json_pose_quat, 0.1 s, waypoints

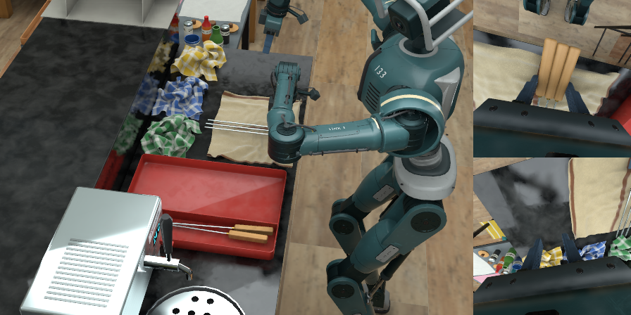R 448 -224 155, 18 0 -98, 0 100 0, 39. L 372 27 24, 2 0 -100, 1 100 0, 53. Base. Camera 290 1627 1359, 10 -74 -67, -99 -14 1
{"right": {"position": [0.448, -0.224, 0.155], "rotation": [0.090, 0.002, 0.996, -0.001], "gripper": 0.039}, "left": {"position": [0.372, 0.027, 0.024], "rotation": [0.010, 0.005, 1.000, 0.002], "gripper": 0.053}, "base": [0.000, 0.000, 0.000]}

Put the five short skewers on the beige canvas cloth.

{"right": {"position": [0.448, -0.223, 0.154]}, "left": {"position": [0.372, 0.027, 0.021], "rotation": [0.005, 0.009, 1.000, 0.002], "gripper": 0.047}, "base": [0.000, 0.001, 0.000]}
